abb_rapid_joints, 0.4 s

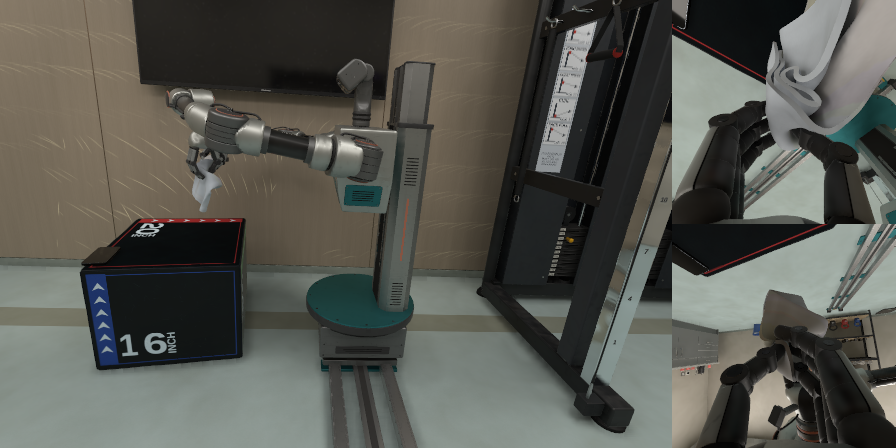R joints 88 47 -85 89 -50 54 37, 604 -93 746, 11 81 -58, -99 14 0, 0, tips 0 -7 146, 23 -1 145, 0 11 148, -23 0 145. L joints 100 15 -83 70 -84 102 -90, 583 39 730, 0 0 -100, -83 -56 0, 16, tips 0 16 145, 23 -15 147, 0 -17 147, -23 -15 147. Torso joints 308. Base. Camera 203 1261 944, -7 -95 -29, -100 5 6
T_ROB_R: MoveAbsJ [88.2,47.3,-85.3,89.2,-50.4,53.9,37.1], vmax, fine, tool0;
T_ROB_R: g_MoveTo 0.2;
T_ROB_R: Set_thumb [0.0,-7.1,145.6];
T_ROB_R: Set_index [23.0,-1.2,144.6];
T_ROB_R: Set_middle [0.0,10.8,148.3];
T_ROB_R: Set_ring [-23.0,0.5,145.1];
T_ROB_L: MoveAbsJ [99.8,14.8,-83.1,70.1,-84.3,101.8,-89.6], vmax, fine, tool0;
T_ROB_L: g_MoveTo 15.9;
T_ROB_L: Set_thumb [0.0,16.3,145.2];
T_ROB_L: Set_index [23.0,-14.8,146.7];
T_ROB_L: Set_middle [0.0,-17.3,147.2];
T_ROB_L: Set_ring [-23.0,-14.9,146.9];
Set_torso [307.7];
Set_base [0.0,0.0,0.0];

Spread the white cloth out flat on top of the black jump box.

T_ROB_R: MoveAbsJ [88.5,47.2,-85.2,89.3,-50.4,54.0,37.6], vmax, fine, tool0;
T_ROB_R: g_MoveTo 0.0;
T_ROB_R: Set_thumb [0.0,5.0,139.1];
T_ROB_R: Set_index [23.0,-1.6,144.4];
T_ROB_R: Set_middle [0.0,-0.5,144.1];
T_ROB_R: Set_ring [-23.0,-1.4,144.7];
T_ROB_L: MoveAbsJ [99.7,15.0,-83.1,70.3,-84.3,101.9,-89.7], vmax, fine, tool0;
T_ROB_L: g_MoveTo 12.7;
T_ROB_L: Set_thumb [0.0,14.2,145.2];
T_ROB_L: Set_index [23.0,-13.7,145.7];
T_ROB_L: Set_middle [0.0,-15.9,146.2];
T_ROB_L: Set_ring [-23.0,-14.4,146.8];
Set_base [0.1,0.0,0.0];
